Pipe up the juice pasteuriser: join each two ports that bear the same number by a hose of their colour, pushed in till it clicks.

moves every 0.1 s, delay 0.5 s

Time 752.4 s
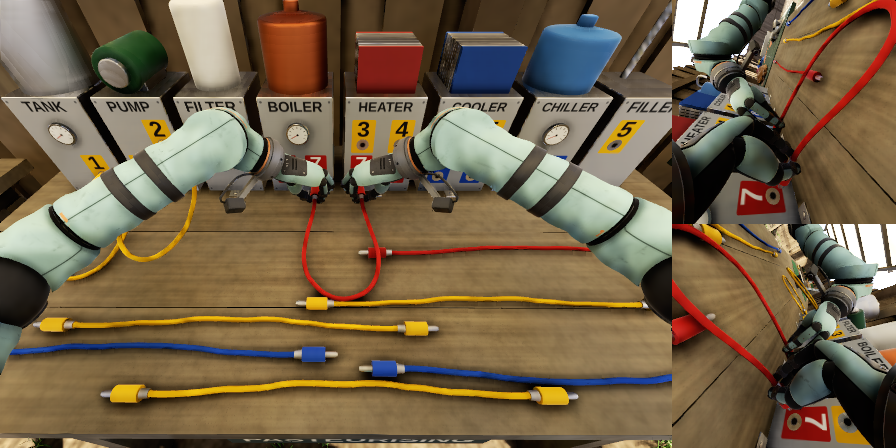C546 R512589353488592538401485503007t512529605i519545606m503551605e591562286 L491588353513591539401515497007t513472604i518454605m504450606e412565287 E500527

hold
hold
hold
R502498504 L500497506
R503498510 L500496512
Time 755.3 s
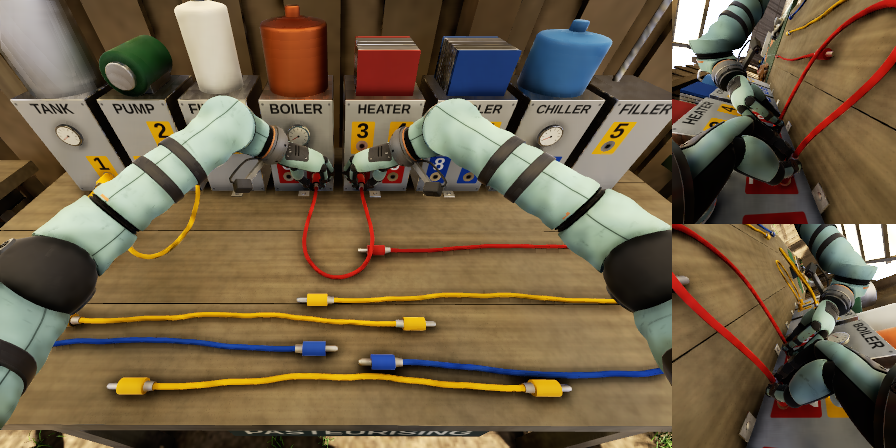C545 R513589367489591539401485508007t516529605i517546606m503551605e583562293 L490589368514591538401515499006t517471604i517454606m504450605e423565295 E500527

R500498497t500525489i499482492 L499499497t498478490i498517492m500510496
R500497495t500524490i499483493m501492497 L500498495t498479491i498516493
Rt500523490
Rt500520492i499486494m500493497 Lt498479492i495514494
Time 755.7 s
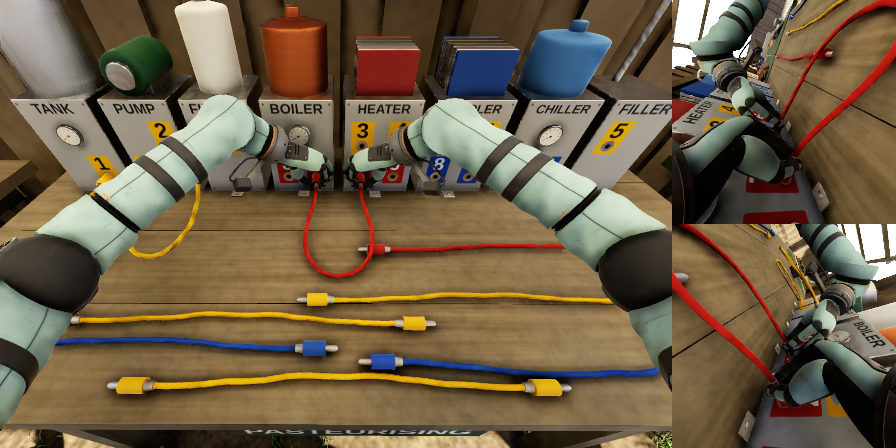C545 R513589367489591539401485508007t517529605i517546606m503551605e582562294 L490589368514591538401515499006t518470604i518453606m504450605e423565295 E500527

Rt499517494i497488495m500494498
Rt500519493i497487495m500493498 Lt499480492i495513494
R500497498t500521492i498485494 B500500500
R500497498m501492497
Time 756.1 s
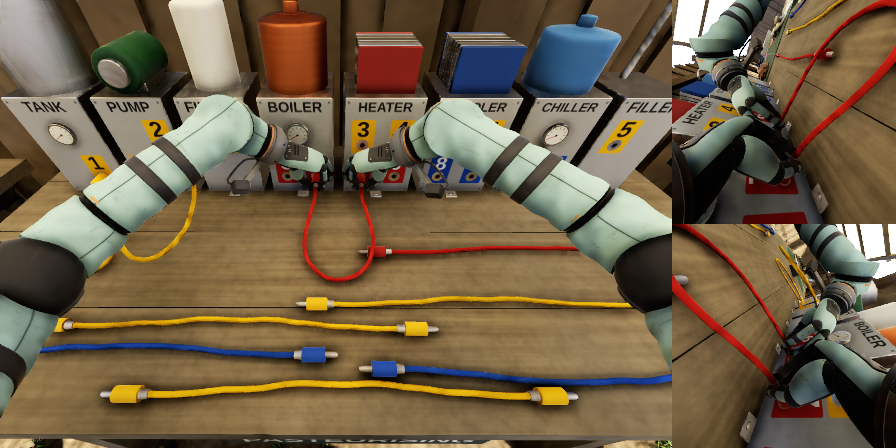C546 R513589363490591539402485509007t515529605i519546606m503551605e585561289 L490589364513591538401515498006t517471604i522455606m504450605e420564291 E500527

hold
hold
R500498498
hold
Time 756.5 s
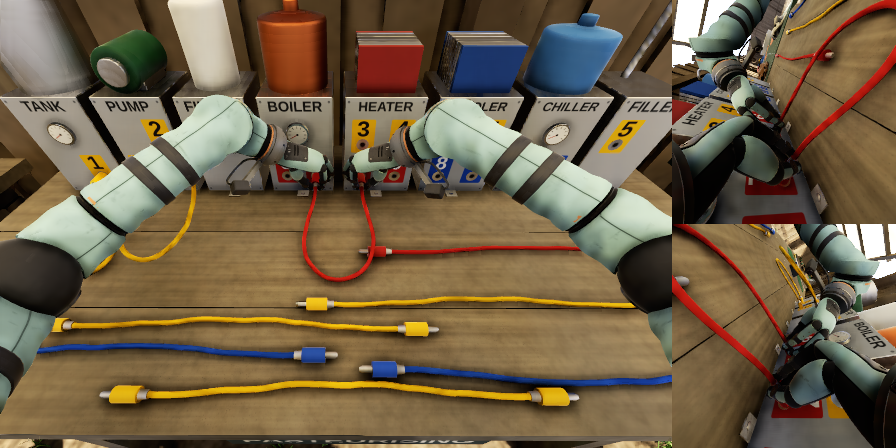C546 R513589363490591539402485509007t514529605i518546606m503551606e585560289 L490588363513591538401515498007t515471604i518454606m504450606e419564290 E500527

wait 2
Ri494487494 Li499515493
R500498497t500519493i494489495m500494497 Lt500483494i499512495m500507497
R500498496t499508497i495499498m500499499 Lt499493498i500502498m499501499
Rt499497499i498508500m500505500 Lt498503500i501493500m499495500
R500497497t499494500i500511500m500506500 Lt498506500i501490500m500494500
Rt499493500i500511499m500506500 L500498498t497507500i500490500m500494500
Ri499507500m500503500 L500498498t498507500i500494500
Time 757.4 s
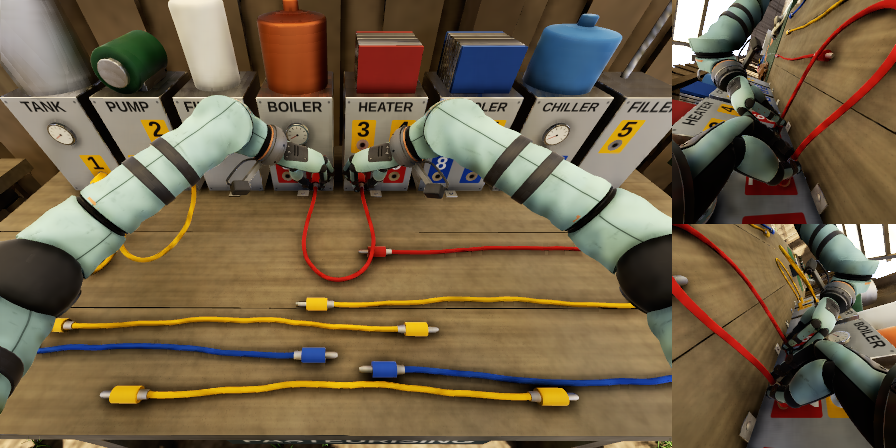C546 R513589363490591539402485509006t515528605i522545606m503550605e585561289 L490588363513591538401515498007t515471604i517454606m504450606e419565290 E500527

Rt500498500i499502500 Lt499503500m500499500
Lt500501500
Lt500499500
Li500501500
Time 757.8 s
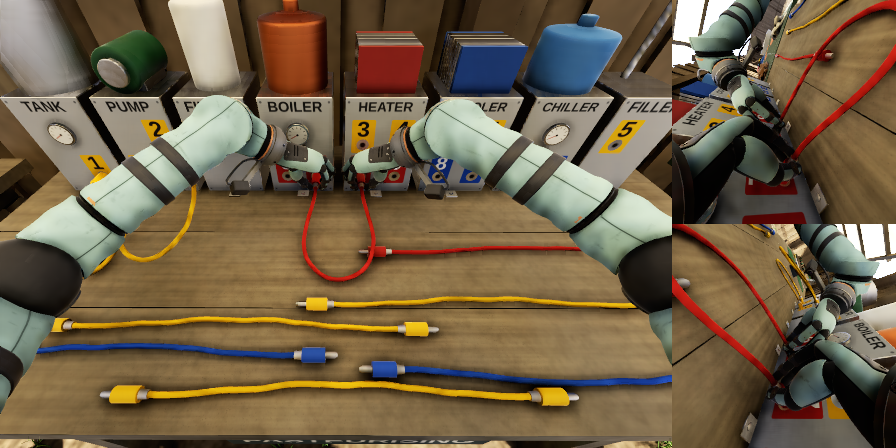C546 R513589362490591539402485509014t513526605i519551606m503554605e586560289 L490588363513591538401515498014t514474604i518449605m503446605e419565290 E500527

R501497498 L500497498
R501496498 L500495498
R502491497500501500500 L500490496500499500500
R504484494500502500500 L499484494500497500500
R511475489499506500500 L499474490500492500500
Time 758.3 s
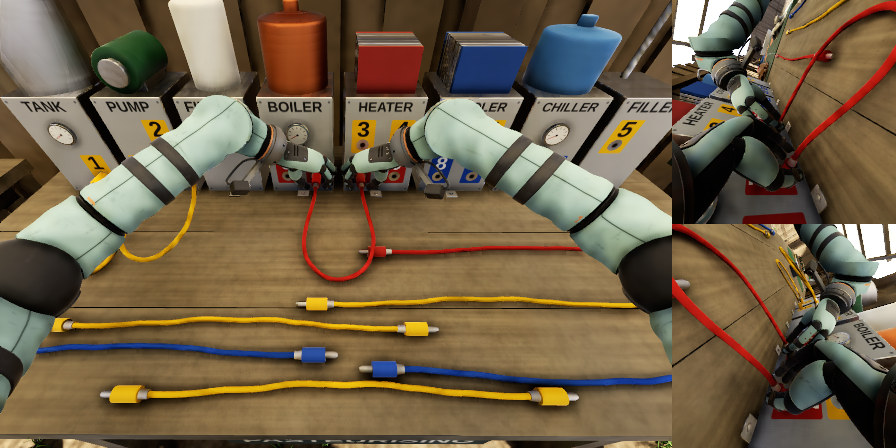C546 R513588362490591539402485509022t512522605i518557606m503557605e586560289 L490588363513591538401515498023t512479604i518443605m503443606e419565290 E500527

R521468485499511500500 L500466484499485500500
R528465481499516499500 L501463480498479501500
R533467479498519499500 L503464479498474501500
R537472480498521500500 L503468479498472500500
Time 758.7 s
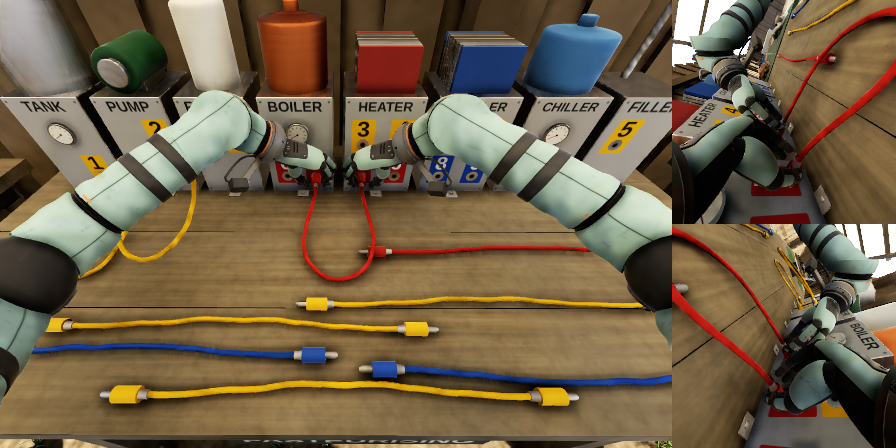C546 R514585361491591539402485511022t512522605i518557606m503557605e588558288 L490585362512591539401515496022t512478604i518444605m503443606e418563290 E500527

R540476481498523500500 L503472480497471500500
R544480481498524499500 L503477480497471501500
R548483480498524499500 L504482479498472501500
R552487481497525499500 L504486479498472500500
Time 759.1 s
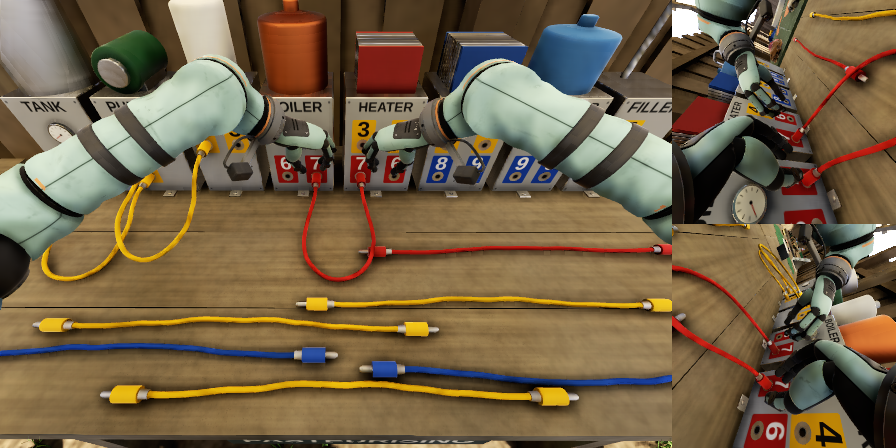C546 R526571354500592539407487533022t513522605i518557606m503557605e600548282 L490570355499592539407513466022t512478604i518444605m503443606e412551289 E500527

R555491482497526499500 L503491480497473500500
R556495483498526499500 L503496482497475500500
R557498484498525499500 L503500483498477500500
R557500485497525499500 L502503483499478501500
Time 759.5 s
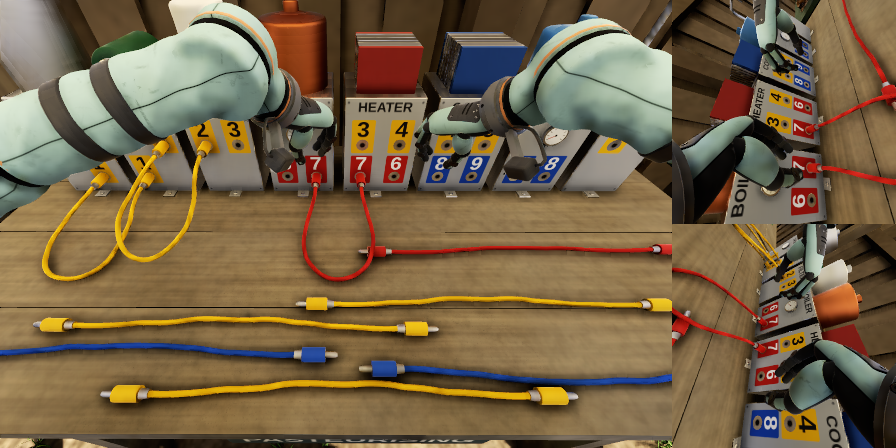C546 R546562345514593534425488565022t513522605i518557606m503557605e613538270 L491560346482593532430511429022t512478604i518444605m503443606e415537289 E500527

R557501486497525499500 L501504483498479501500
R553501486498523499500 L501504485498480500500
R547501487498521499500 L501504487499482500500
R537501491498516499500 L501502489499486500500
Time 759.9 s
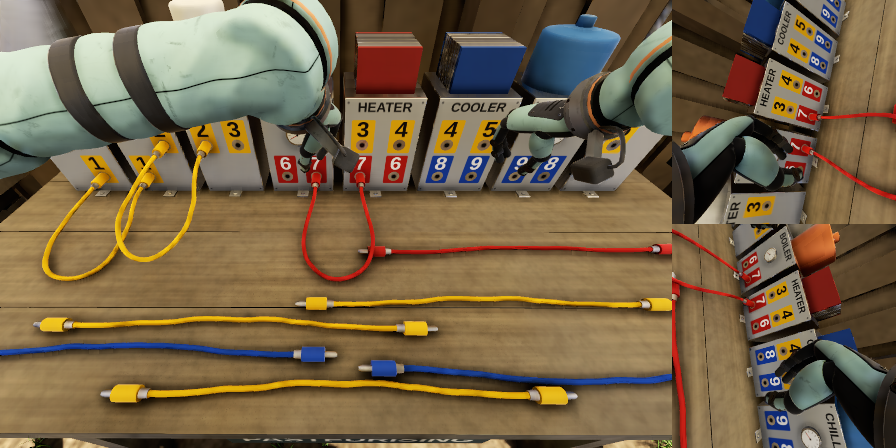C546 R568560339525594525451490587022t513522605i518557606m503557605e621534259 L492559338473594521458508409022t512478604i518444605m503443606e421529290 E500527

R525500494499511499500 L500501492499491500500
R513499496499506499500 L499500496500495500500
R504498498 L498499498500498500500
hold
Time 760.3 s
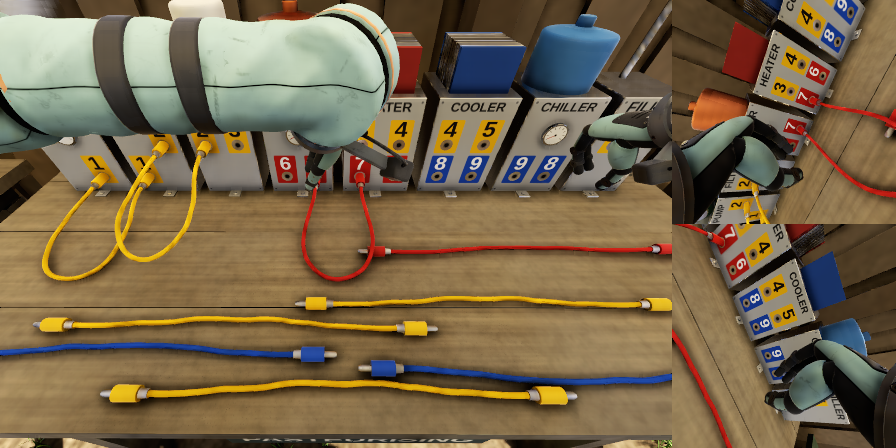C546 R593561332532594512485493599022t513522605i518557606m503557605e626531246 L493561331467594510488506401022t512478604i518444605m503443606e429520289 E500527

hold
hold
hold
hold
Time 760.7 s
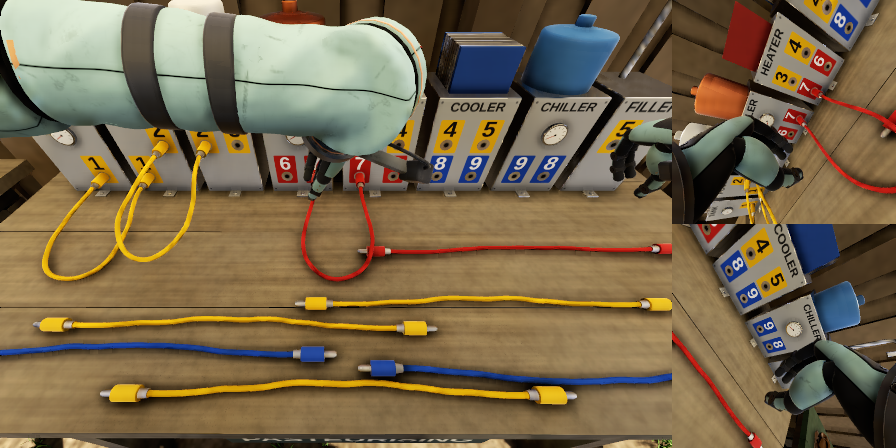C546 R603562330534594505499495600022t513522605i518557606m503557605e627530241 L493562329466594505501506400022t512478604i518444605m503443606e434516288 E500527

R497498499
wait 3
B500495500
B500483500
L502498499 B500467500
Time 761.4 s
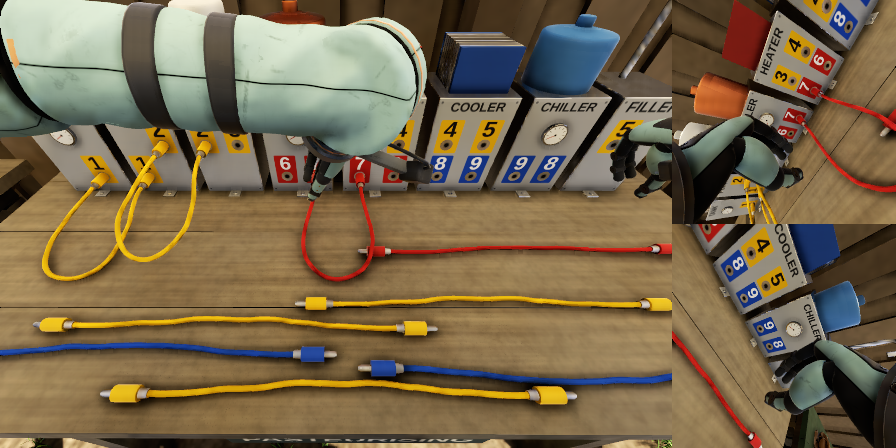C546 R602562330534594505499495600022t513522605i518557606m503557605e628530241 L493562329466594505501505400022t512478604i518444605m503443606e434515288 E500527

B500455500
B499449500
B499450500
B500457500
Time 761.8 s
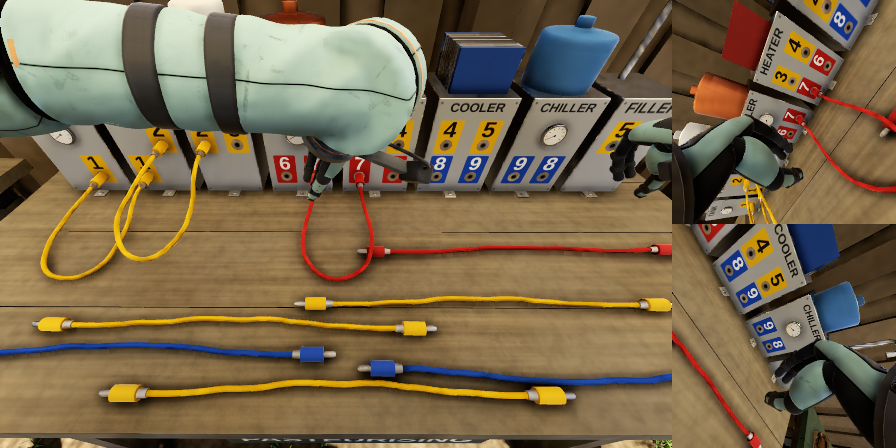C546 R603562330534594505499495600022t513522605i518557606m503557605e628530241 L493562329466594505501505400022t512478604i518444605m503443606e435515288 E500527

B500470500
B500486500
hold
hold
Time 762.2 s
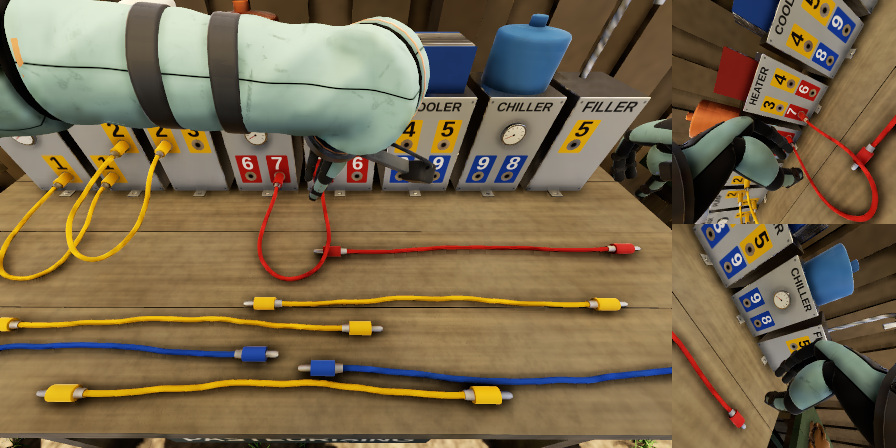C546 R602563330534594505499495600022t513522605i518557606m503557605e624530241 L493562329466594505501505400022t512478604i518444605m503443606e431515288 E500527

hold
hold
hold
hold
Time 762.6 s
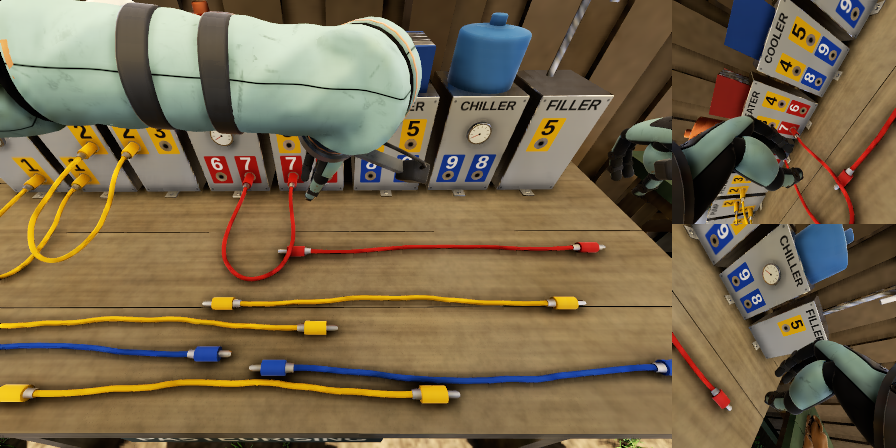C546 R601562330534594505499495600022t513522605i518557606m503557605e625530242 L491562329466594505501505400022t512478604i518444605m503443606e431516288 E500527

hold
hold
hold
R500507499 L500507498
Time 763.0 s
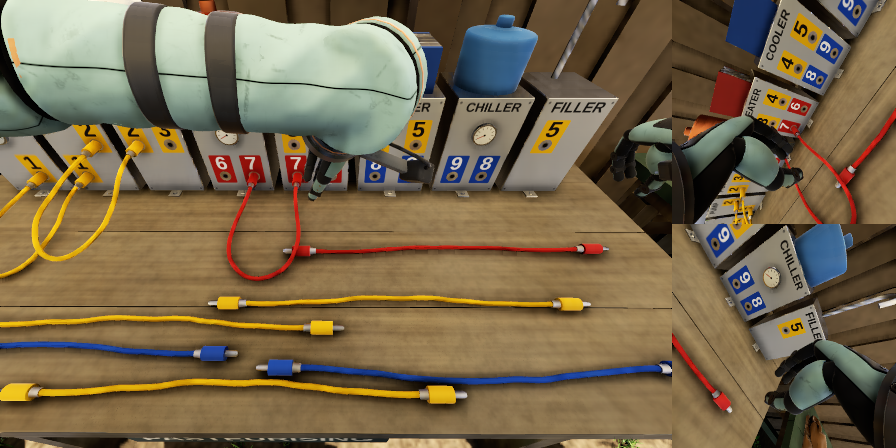C546 R602562330534594505499495600022t513522605i518557606m503557605e628530241 L493562329466594505501505400022t512478604i518444605m503443606e434515288 E500527

R500517499 L499517498
R499525499 L499526499
R498531498 L498531499
R498533498 L498532498
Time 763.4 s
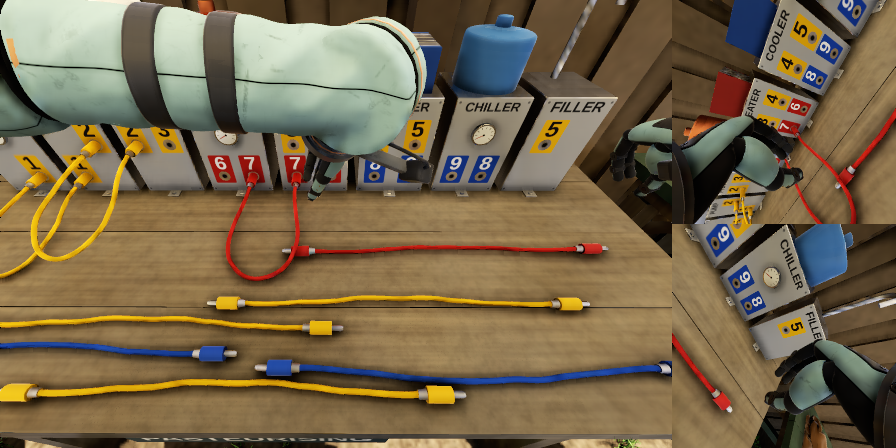C546 R602562330534594505499495600022t513522605i518557606m503557605e628530241 L493562329466594505501505400022t512478604i518444605m503443606e434515288 E500527

R498530498 L499530498
R499522498500501500500 L499523499
R499514498 L499514498
R499505499 L499506498
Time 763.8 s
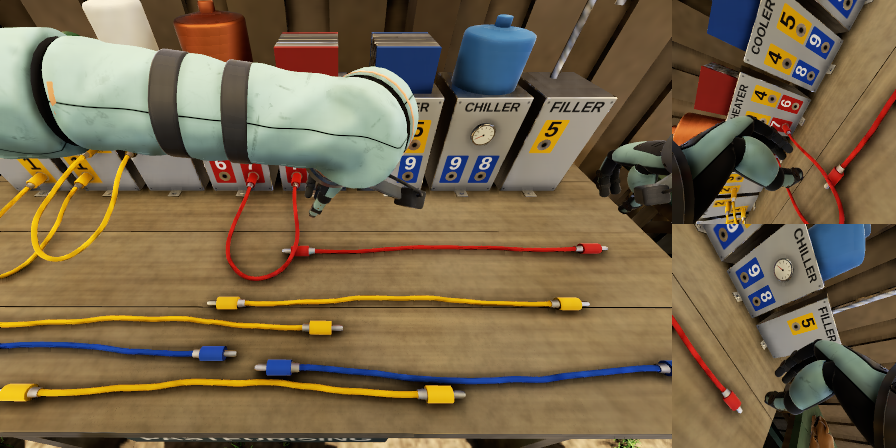C546 R602571330534594505499495600022t513522605i518557606m503557605e628531241 L493571329466594505501505400022t512478604i518444605m503443606e434519290 E500527

hold
hold
hold
R502506499 L496506499500501500500
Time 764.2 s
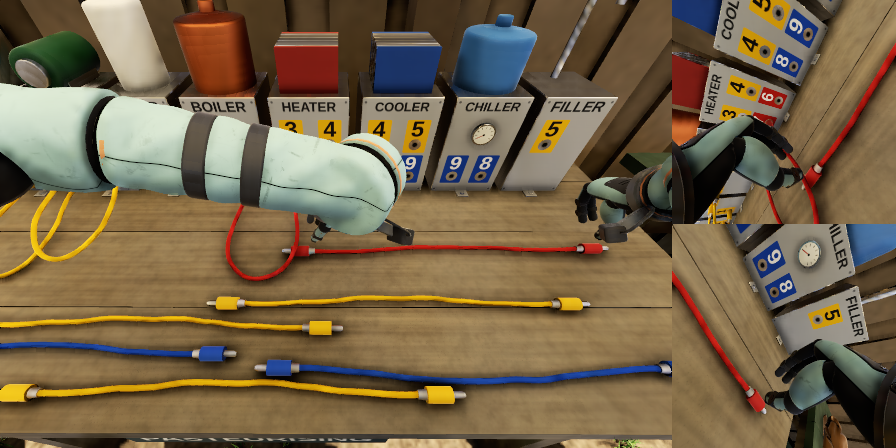C546 R602584329534594504500495600022t513522605i518557606m503557605e628534242 L492584329466594504501505400022t512478604i518444605m503443606e435526292 E500527

R505514499501499500500 L493514500
R504518500 L493518500e494519504
R503519499 L494519499
R502516499 L496517499
R500511499 L498512499500501500500
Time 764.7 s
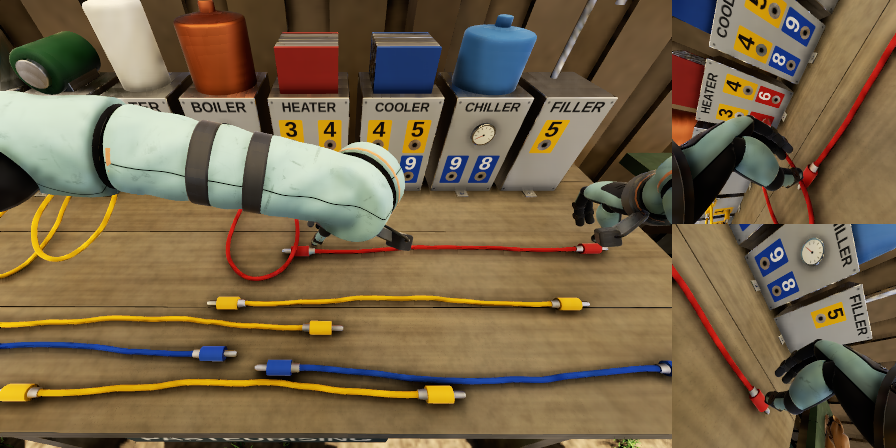C546 R602585329534594505500495600022t513522605i518557606m503557605e629535242 L492585328466594505501505400022t512478604i518444605m503443606e435527292 E500527

R499506499500500499500 L499507499
R499502499 L499503498
hold
R500500499
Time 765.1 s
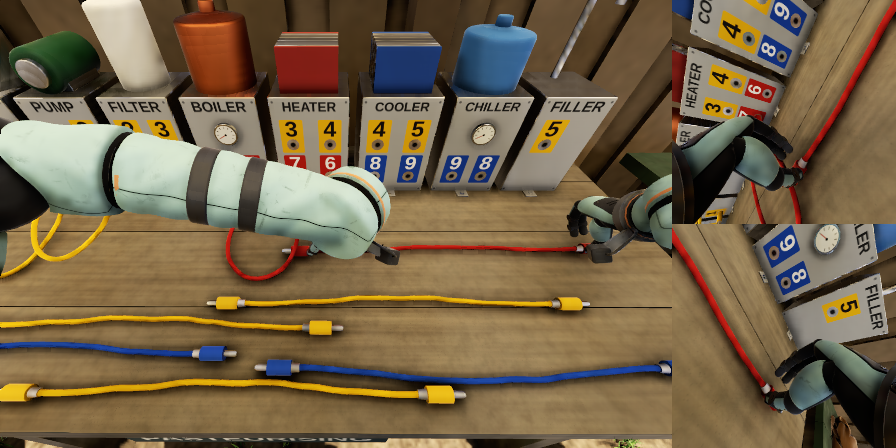C546 R604593329534594505499495600022t513522605i518557606m503557605e629536242 L490593329466594505500505400022t512478604i518444605m503443606e433533294 E500527

hold
Ri500500499
Rt501503500i500495500m500497500 Lt501498500i500504500m500503500
Rt501506500i500494500m500495500 Lt501496500i500506500m500506500
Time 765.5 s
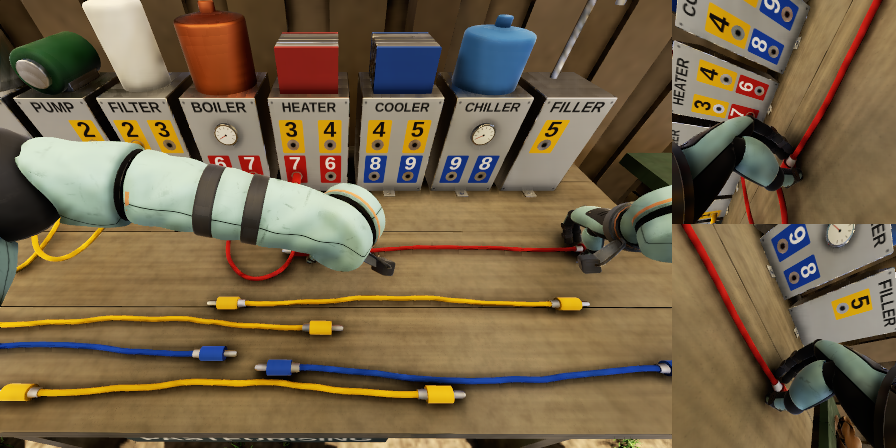C545 R604597330535594506499494600022t512522605i518557606m503557605e629538243 L490597329466594505499505400022t512478604i517443605m503443606e433536294 E500527

R500500500t501505500m500495500
Rt500505500i500493500m500495500 L499501499t500496500i500507499m500506499
Rt500505500i500492499m500495500 Lt500496500i500508499m500501499
Rt500499500i500492499m500497500 Lt500501500i501509499
Rt500499500i500491499m500500499
Ri500493499 Li501508499
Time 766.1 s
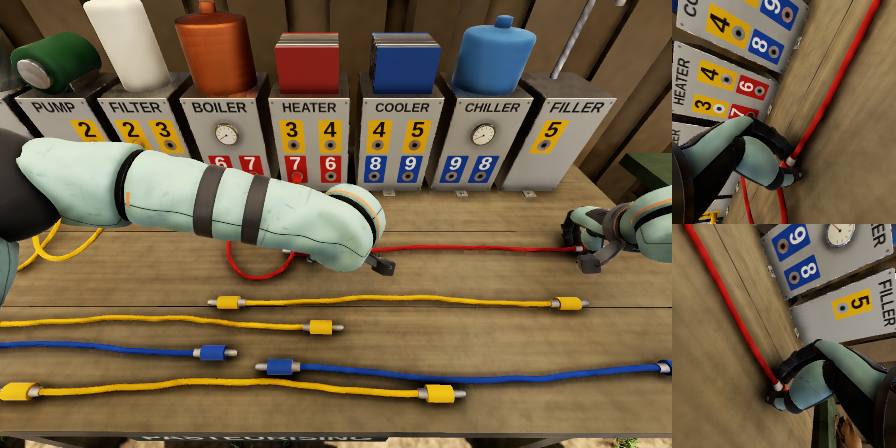C545 R604597330535594506499494600018t512524605i518555606m503555605e629538243 L490597329466594506499506400019t512476604i517444606m503446606e433536295 E500527

Rt500506498i500496498m500497499 Li500509499
Rt501514496i500492497m500494499 Li500509499
Rt502520493i499489495m501493498 Lt500492498i499508497m500502499
Rt502520493i499487494m501492497 Lt501485496i499513495m500505499
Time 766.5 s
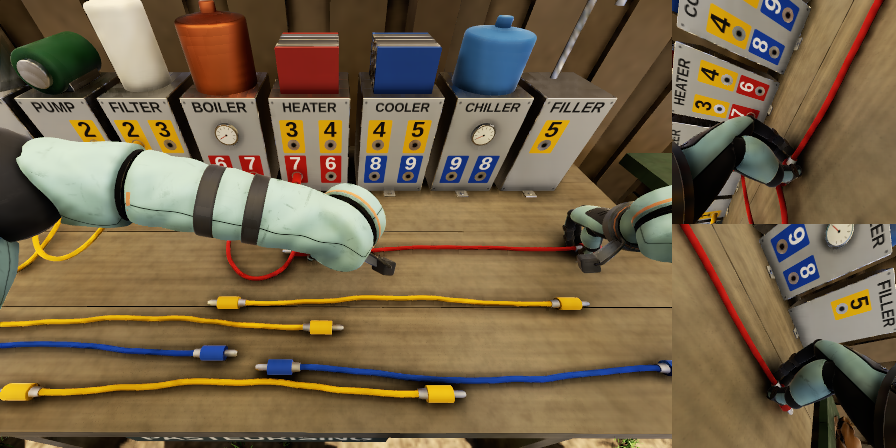C545 R605597330535594506499494600010t513528605i517549606m503551606e629538243 L490597329466594506499506400014t513474605i517448606m503448605e433536294 E500527

Lt502480493i499515493m500507498
hold
Lt501483494
hold
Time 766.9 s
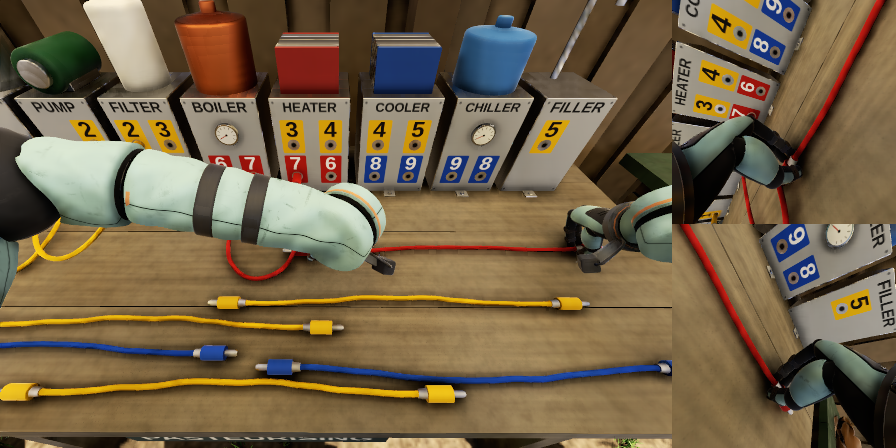C545 R605597330535594506499494600008t513528604i518547606m503551605e629538243 L490596329466594506499506400014t513476605i518451607m503448605e433536294 E500527

Lt501483494
R502499499 L501501498i498514494m501507498
R511495499 L510497498
R520488499 L519490498
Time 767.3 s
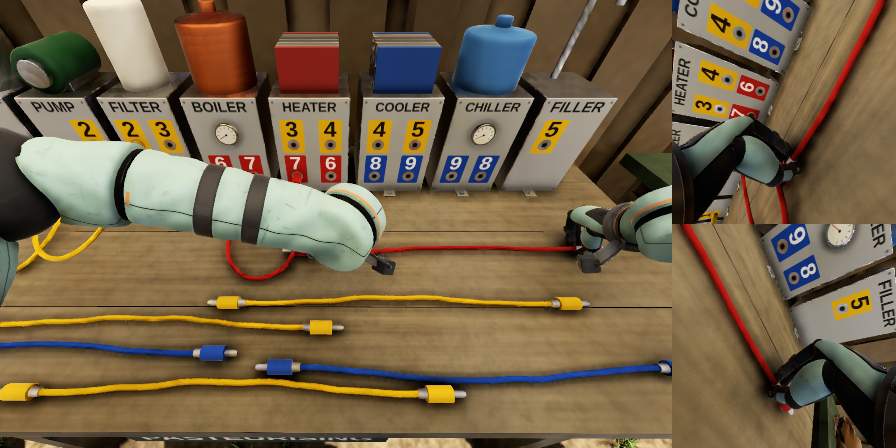C545 R605597330535594506499494600007t513529604i517547605m504551606e629538243 L490597329466594506499506400007t514471604i518454606m503449605e433536294 E500527

R522474498500499500500t501516494i500489495m500493497 L522474499500501500500t501485495i501513495m500506498
R519460497500496500500t501513496i500491497m500494498 L520460498501503500500t501483494i502514494m500506497
R509453497500487500500 L511454497500512499500t501484495i501513495
R497454497500478500500t501514495i500490496 L501455497500523499500t500487496i499511496m500505498
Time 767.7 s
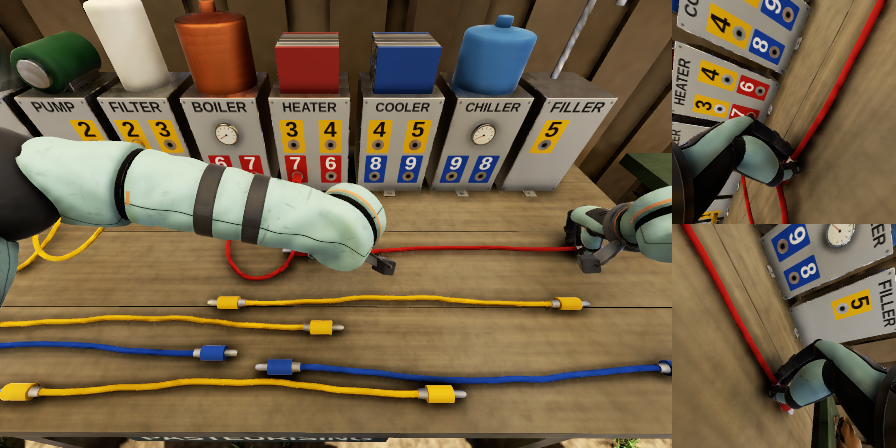C545 R605597330535594506499494600007t513529604i517547605m504551606e629538243 L490597329466594506499506400007t514471604i518454606m503449605e433536294 E500527

R480462497500473500500t501517494i499488495m500493497 L491463498500527500500t500486495
R467470497500472500500t501519493i499487495m500492497 L484471498500528500500t501483494i499513495m501505498
R459476496500472500500t501520492i499487494 L479476497500528500500t501481493i499514494m501506497
R452479495500472500500 L476479496500528500500t501480493
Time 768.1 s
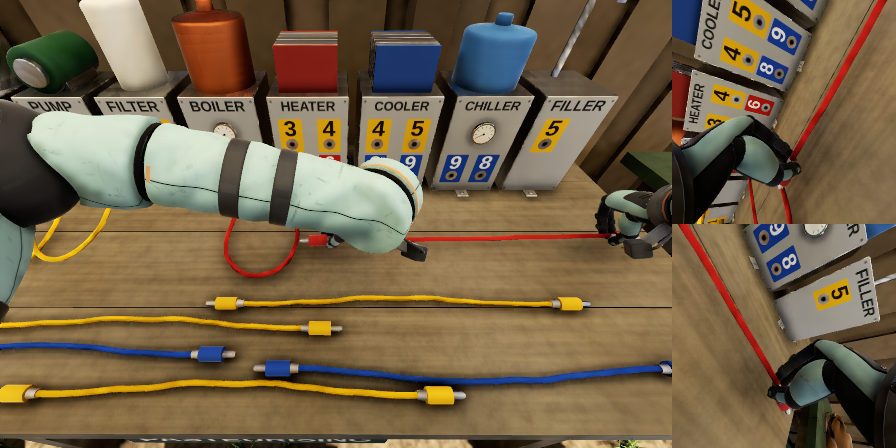C546 R613587329534594506496495600007t513529604i517547605m503550606e629532236 L499586328466594506497506400007t514472604i518454606m503450605e440530293 E500527

R447482495500473500500 L476482496500527500500
R443485496500473500500 L476485498500526500500
R441489497501474500500e494506530 L478489499500526500500
R441492499501476500500e491506534 L481492500501524500500e474518488
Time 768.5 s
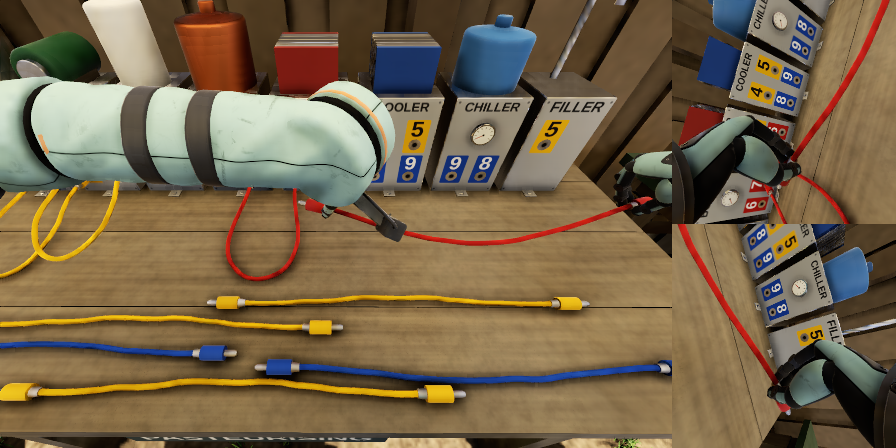C546 R606570329529594519459495591007t513529605i517547606m503550606e630528231 L497570328471594519459505409007t513472604i518455606m503450605e425528291 E500527

R441494499501478500500 L483494500501523500500
R441496500501478500500 L484496501501522501500
R441497500501479500500 L485497502502521501500
R442499500501480501500 L486498502502521500500
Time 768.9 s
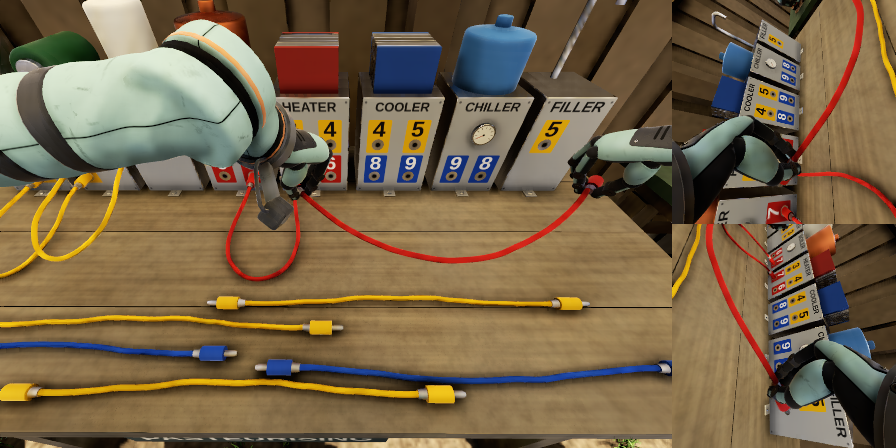C546 R584562328519594529426495567006t513529604i519546605m503550606e629530237 L487562328481594529426506433007t514472604i519455606m504450605e406534285 E500527

R447499501501482501500 L488499501501518500500
R455499501502485500500 L491500501501515500500
R468499500501490501500 L494500501501511500500
R480499499501494501500e487502514 L496499500501507500500
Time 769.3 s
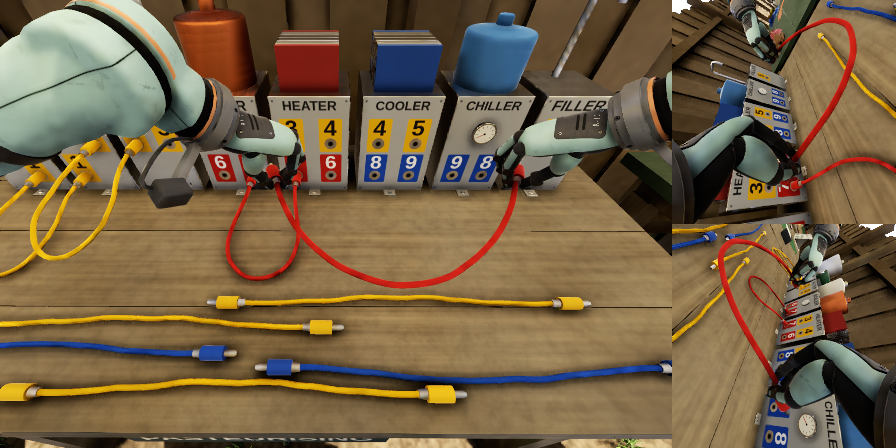C546 R557559328508593536407494536006t513529604i519546605m503550606e624532252 L480559328493593536407507464007t514472605i519455606m504450605e396540279 E500527

R491499499501496500500 L499498499500504500500
L500498498
hold
hold
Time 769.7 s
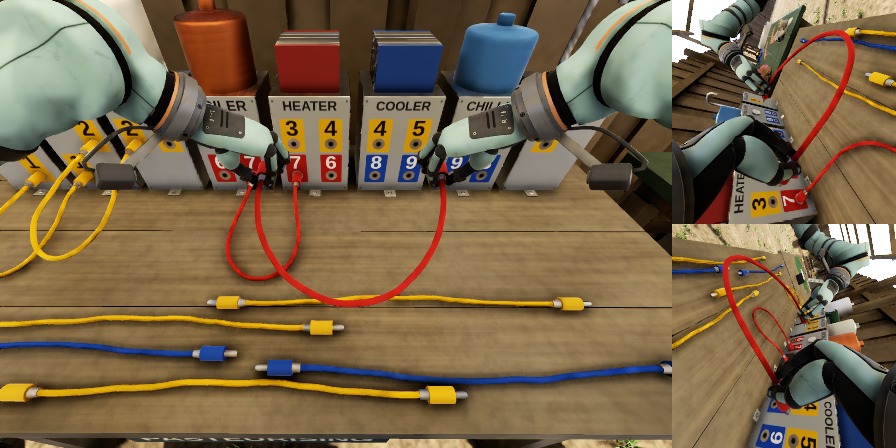C546 R534560329498592538401494509006t513529604i519546605m503550606e614536269 L475559329503592538401507491007t514472605i519455606m504450605e392544277 E500527

hold
hold
hold
R501499499
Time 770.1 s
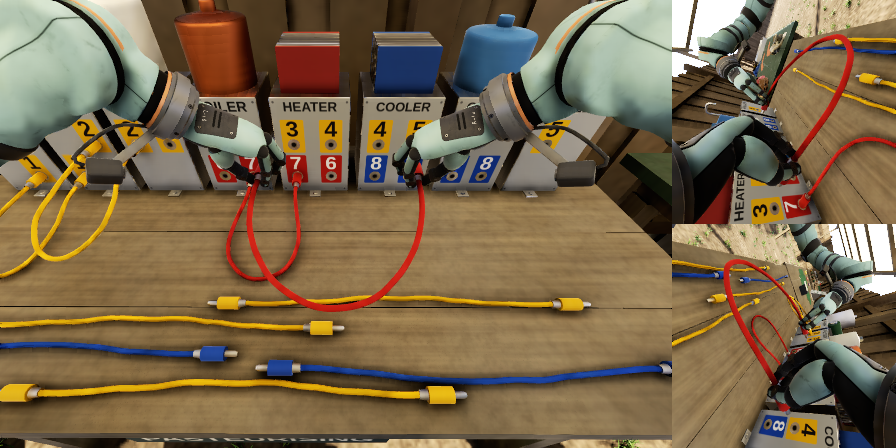C546 R528560329495592539400494503006t513529604i519546605m503550606e611537272 L474560330506592538400508499007t514472605i519455606m504450605e392546277 E500527

hold
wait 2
R500498498 B500504500
B501516500
B501531499
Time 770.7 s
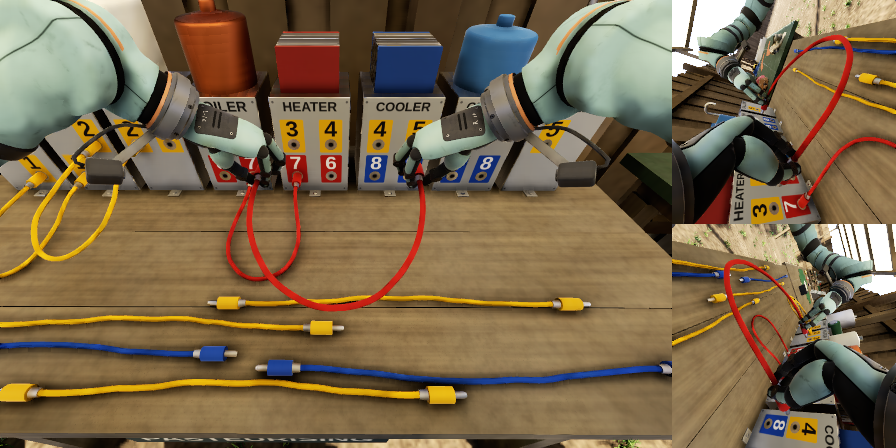C546 R528560329495592539400493503006t513529604i519546605m503550606e611537272 L474560330506592538400507498007t514472605i519455606m504450605e392546277 E500527

B501544499
B502551499
B502550499
B501542499
B501528499
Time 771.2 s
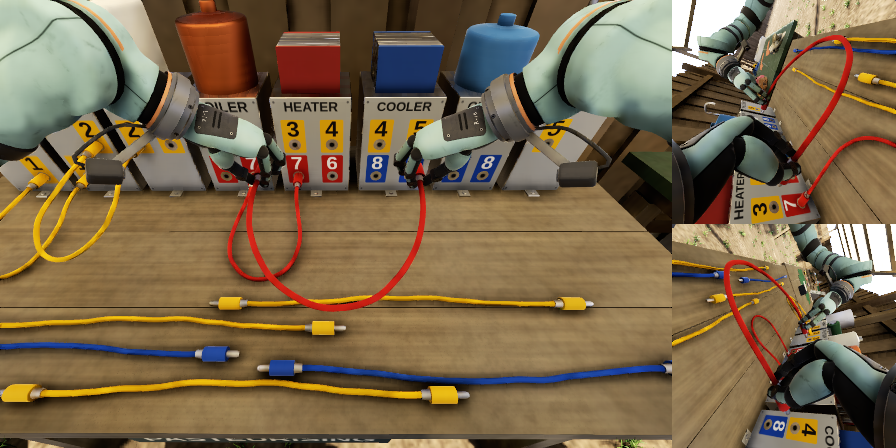C546 R528560329494592539400493503006t513529604i519546605m503550606e609537272 L474559330506592538400507498007t514472605i519455606m504450605e390546277 E500527

B501512500
hold
hold
hold
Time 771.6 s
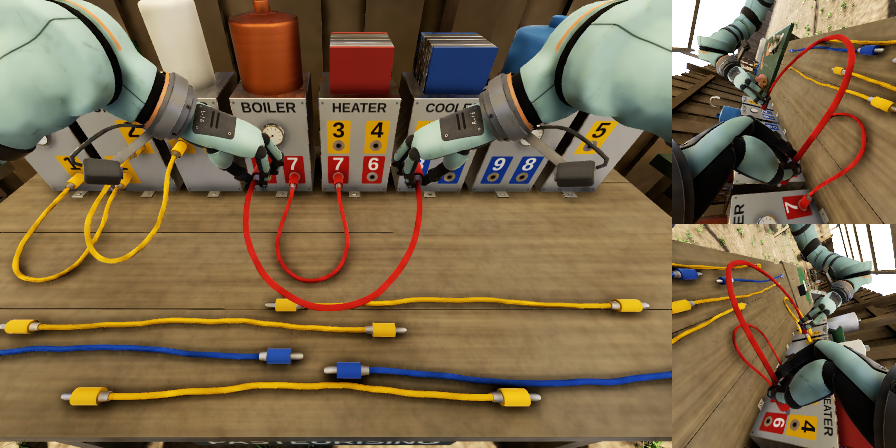C546 R528560329496592539400494503006t513529604i519546605m503550606e612537272 L474560330507592538400508498007t514472605i519455606m504450605e393546277 E500527

R496498499500500500500 L496499499
hold
hold
hold
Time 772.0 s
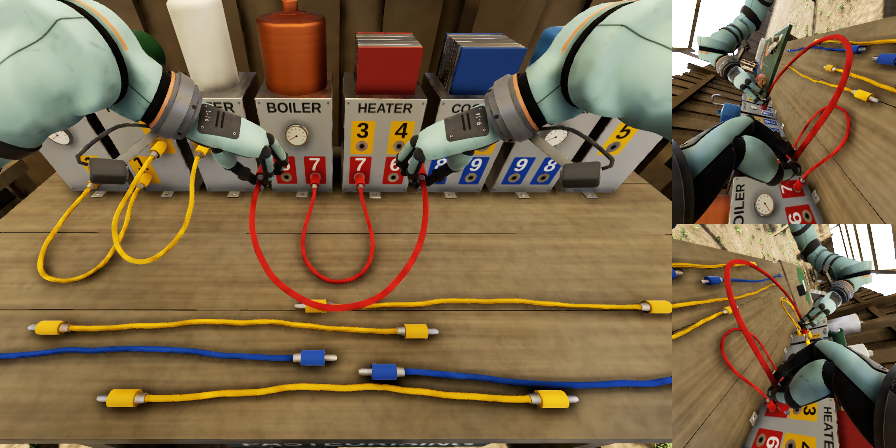C546 R529560329495592539400494503006t513529604i519546605m503550606e613537271 L475560330506592538400507499007t514472605i519455606m504450605e393546277 E500527

R501507504500499500500 L501506504
R500516510 L500516510500499500500
R500524516501498500500 L499525517500498500500
R500531521501497500500 L500531521501498500500
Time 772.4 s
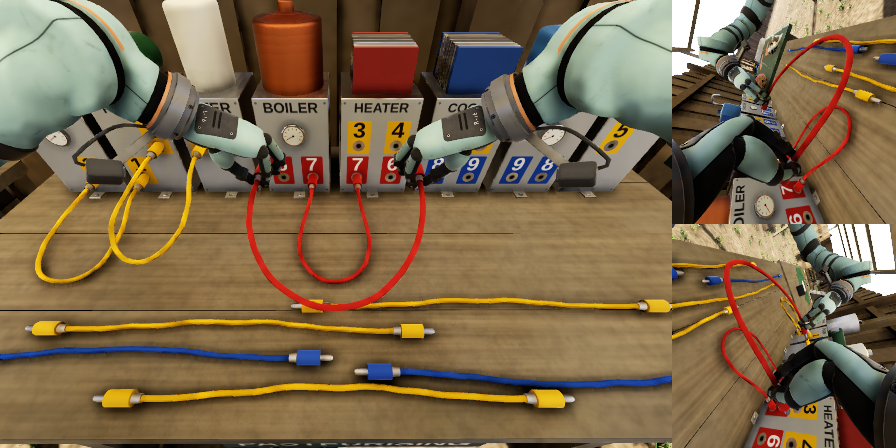C546 R528560329495592539400493503006t513529604i519546605m503550606e612537272 L474560330506592538400508498007t514472605i519455606m504450605e392546277 E500527

R500535525501497500500 L500535525501498500500
R500536527501497500500 L500536527500497500500
R500532527501498500500 L500532526
R500525524501499500500 L500525524501499500500
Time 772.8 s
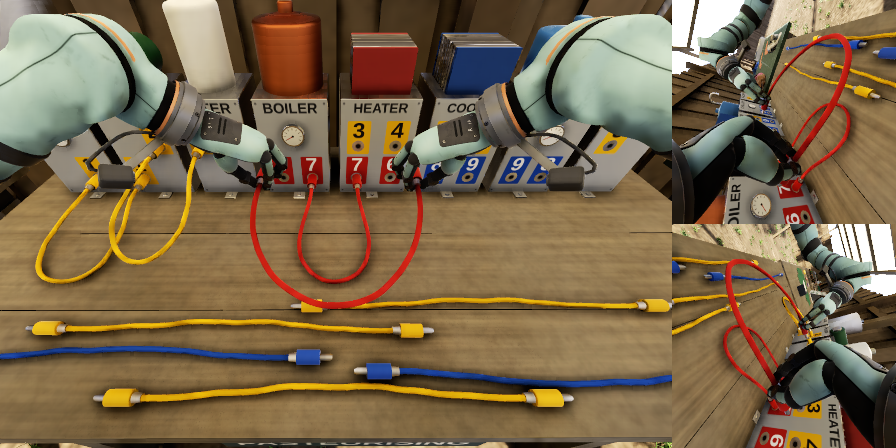C546 R528564332494592538400493502006t513529604i519546605m503550606e610539273 L474564332506592538400507498007t514472605i519455606m504450605e392548278 E500527

R500516518501499500500 L500516519501499500500
R500508513 L500508513
R500502506 L500502505
hold
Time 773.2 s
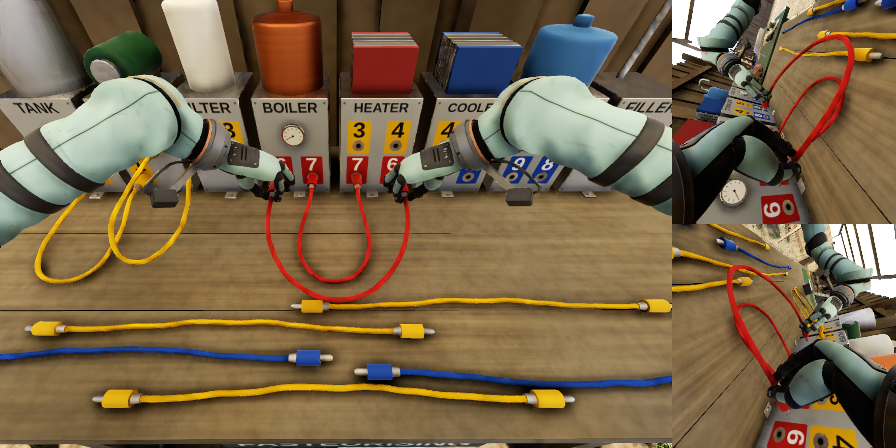C546 R528580343492592539400493497006t513529604i519546605m503550606e606550278 L474579343505592538400507494007t514472605i519455606m504450605e397558280 E500527

hold
hold
hold
hold
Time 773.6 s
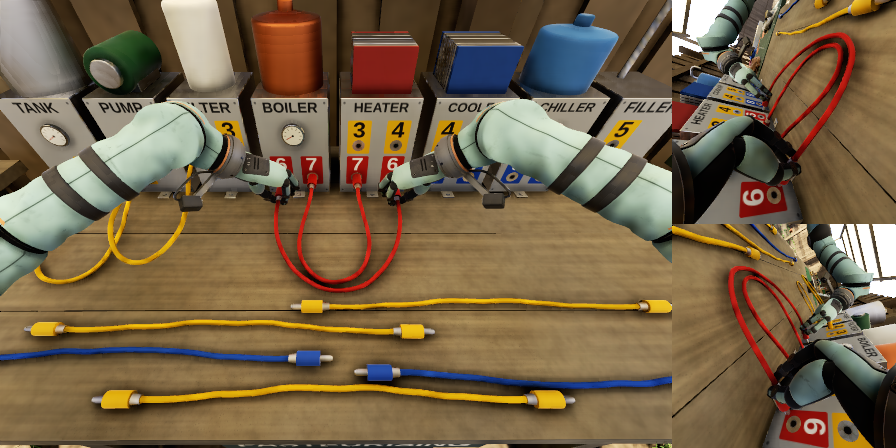C546 R529588352492592539400493495006t513529604i519546605m503550606e601556281 L474588353504592538400507493007t514472605i519455606m504450605e402563283 E500527

R499498499 L500498499
R499497499
hold
L500498499
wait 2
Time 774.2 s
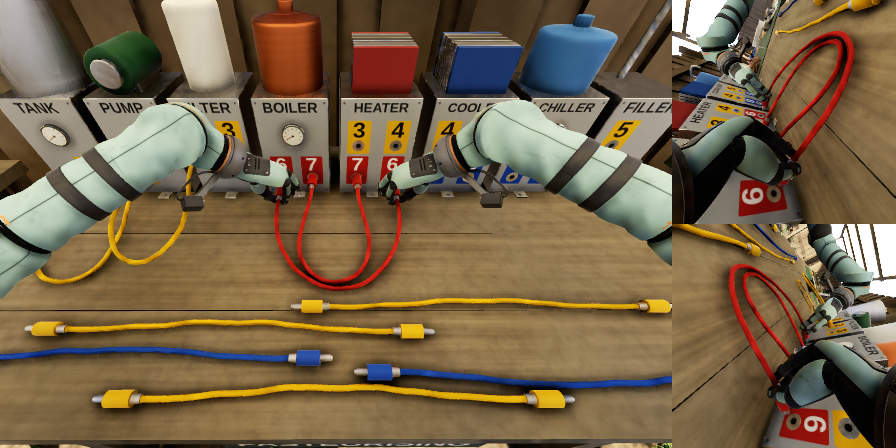C546 R529589352492592539400493495006t513529604i519546605m503550606e601556282 L474588353504592539401507493007t514472605i519455606m504450605e402563283 E500527

R499498504 L499498504
R499498508 L498498509
R499498509 L499498510
R500498507 L500498507
R500498505 L500498506
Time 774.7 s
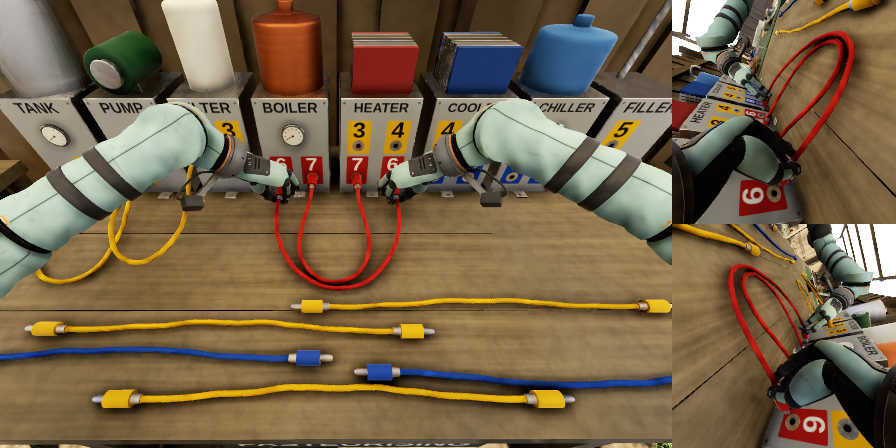C546 R528588352492592539400493495006t513529604i519546605m503550606e600556282 L474588353504592539401507493007t514472605i519455606m504450605e402563283 E500527

R500498505 L500498505
R500500506 L500499505
R500501506 L499500506
R501500504501500500500 L499500505
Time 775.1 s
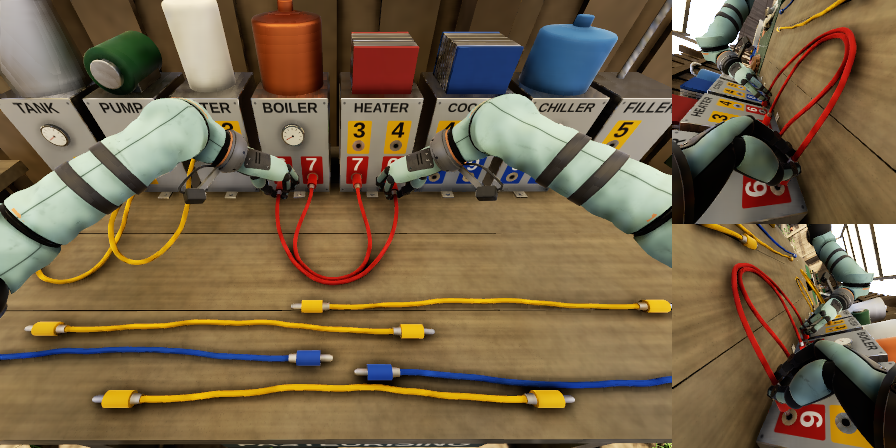C546 R528588356492592539400493495006t514529604i519547605m503550606e597556284 L474588357504592539400507493007t514472605i519455606m504450605e405563284 E500527

hold
hold
R500502506t501523491i498485494m501491496 L500501506t501477490i497516492m500508497
R501502508t502528487i497481491m501489495 L499502508t502472487i496520490m500510496
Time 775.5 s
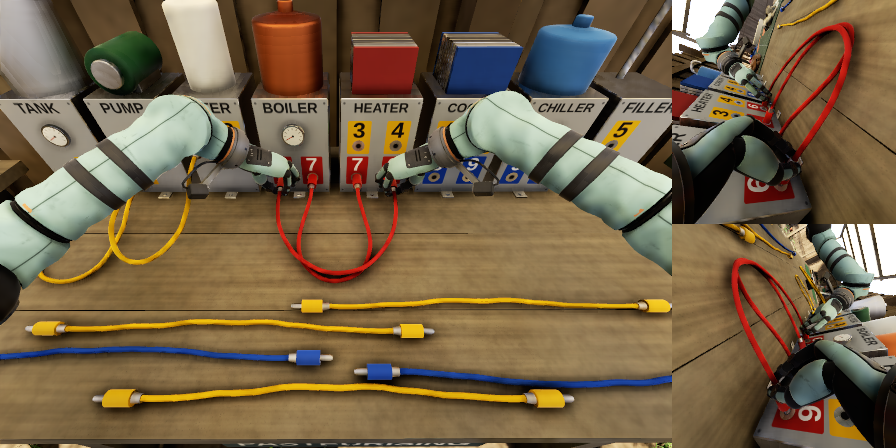C546 R528589359492592539400493495006t514529604i519547605m503550606e595557285 L474588360504592539401507493007t514472605i519455606m504450605e407563286 E500527

R501501508t502529486 L498501508t502471486
R502501509m501488495 L497501510i498521489
R502502512i496480490 L497503513
R503503514 L496504515
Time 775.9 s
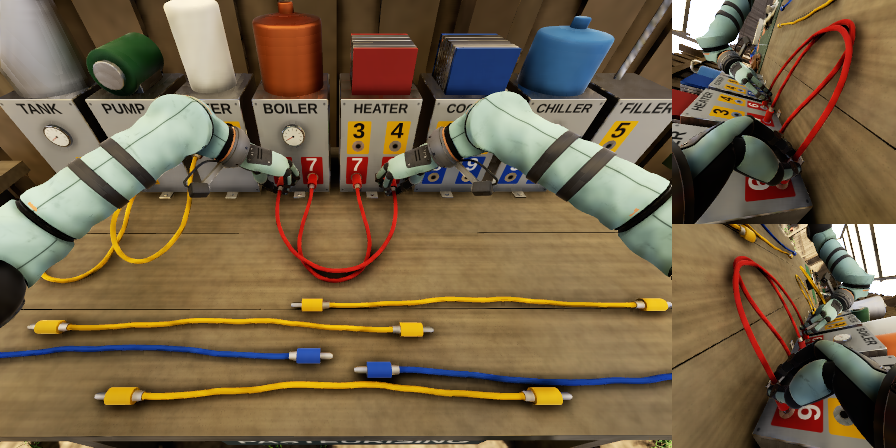C545 R528589361491591540400493495006t515529604i520547605m503550606e594558287 L474589362504592539400507493007t514472605i519455606m504450605e408563287 E500527

R503504515 L496505515
R503504514 L496504513
R503504511 L496504513
R503505511 L496504513
